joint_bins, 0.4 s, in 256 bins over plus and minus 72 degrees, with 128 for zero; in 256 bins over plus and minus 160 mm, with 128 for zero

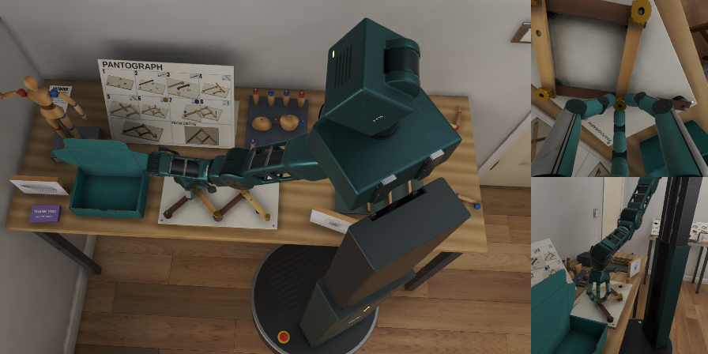R joints -45 37 35 -24 -104 -37, 406 266 853, 1 0 -100, 13 99 0, 16, tips 0 -16 153, 15 9 153, -14 8 152. Torso joints 812. Base. Camera -245 355 2328, 36 -19 -92, -48 -88 0

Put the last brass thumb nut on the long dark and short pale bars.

127 122 146 123 120 116 39 128 123 128 131 129 128 125 129 128 128 128 128 128
